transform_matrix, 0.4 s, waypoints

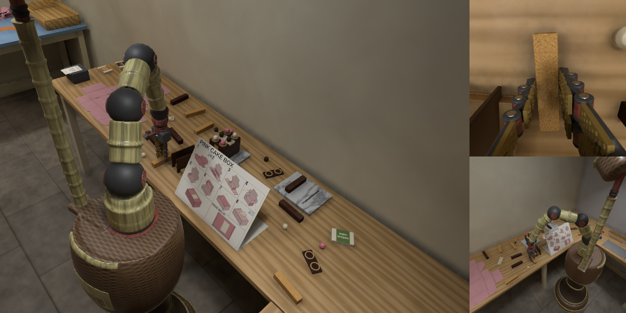R 509 288 32, -1 -1 -100, 23 97 -1, 28. Base. Camera -488 -671 1222, 67 36 -65, 53 -85 7
matrix: -0.973 0.232 -0.006 0.509 0.232 0.973 -0.008 0.288 0.004 -0.010 -1.000 0.032; gripper: 0.028
base: 0.000 0.000 0.000

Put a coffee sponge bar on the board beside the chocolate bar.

matrix: -0.973 0.232 -0.004 0.511 0.232 0.973 -0.007 0.288 0.002 -0.008 -1.000 0.045; gripper: 0.027
